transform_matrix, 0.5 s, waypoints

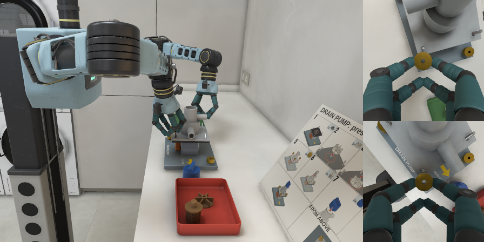R 377 -83 130, 15 21 -97, 82 -57 0, 20, tips 19 -17 130, 19 19 131, -19 6 126, -19 -5 126. L 512 92 130, -7 -26 -96, -96 28 0, 19, tips 19 17 130, 19 -19 131, -19 -5 126, -19 5 126. Base. Camera 377 -920 463, 4 94 -34, 100 -3 4
right matrix: 0.551 0.821 0.147 0.377 0.794 -0.571 0.208 -0.083 0.255 0.002 -0.967 0.130; gripper: 0.020; thumb: 0.019 -0.017 0.130; index: 0.019 0.019 0.131; middle: -0.019 0.006 0.126; ring: -0.019 -0.005 0.126
left matrix: -0.271 -0.960 -0.073 0.512 -0.925 0.280 -0.255 0.092 0.265 -0.002 -0.964 0.130; gripper: 0.019; thumb: 0.019 0.017 0.130; index: 0.019 -0.019 0.131; middle: -0.019 -0.005 0.126; ring: -0.019 0.005 0.126
base: 0.000 0.000 0.000

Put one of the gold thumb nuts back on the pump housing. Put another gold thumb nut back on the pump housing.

right matrix: 0.551 0.821 0.148 0.384 0.794 -0.571 0.209 -0.072 0.256 0.002 -0.967 0.129; gripper: 0.004; thumb: 0.019 -0.002 0.124; index: 0.019 -0.006 0.119; middle: -0.019 -0.004 0.121; ring: -0.019 0.005 0.121
left matrix: -0.271 -0.960 -0.073 0.508 -0.925 0.281 -0.256 0.079 0.266 -0.002 -0.964 0.129; gripper: 0.004; thumb: 0.019 -0.001 0.122; index: 0.018 0.013 0.114; middle: -0.019 0.010 0.117; ring: -0.019 -0.010 0.117
